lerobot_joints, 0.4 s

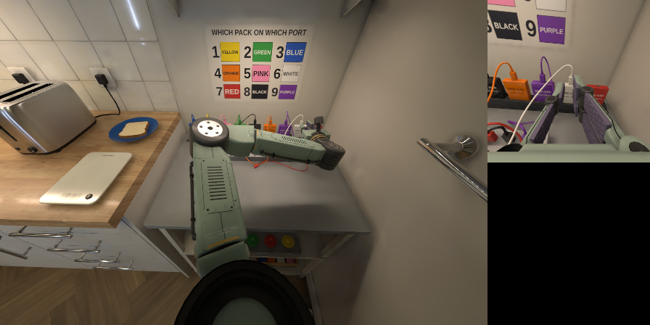R joints -21 101 101 112 -17 -86 72, 851 -261 145, 98 -2 -20, 0 -100 8, 14. Torso joints 596. Base. Head 1 45. Camera 238 1 529, 71 1 -70, 1 -100 0
{"j1.pos": -20.8, "j2.pos": 100.8, "j3.pos": 100.6, "j4.pos": 111.7, "j5.pos": -17.0, "j6.pos": -85.6, "j7.pos": 72.3, "grip.pos": 12, "t1.pos": 596.4, "forward.pos": 0.0, "left.pos": 0.0, "turn_left.pos": 0.0, "pan.pos": 0.6, "tilt.pos": 44.5}

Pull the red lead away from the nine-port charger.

{"j1.pos": -22.3, "j2.pos": 97.8, "j3.pos": 78.2, "j4.pos": 103.7, "j5.pos": -56.5, "j6.pos": -91.5, "j7.pos": 76.6, "grip.pos": 12, "t1.pos": 596.3, "forward.pos": 0.0, "left.pos": 0.0, "turn_left.pos": 0.0, "pan.pos": 0.5, "tilt.pos": 44.5}
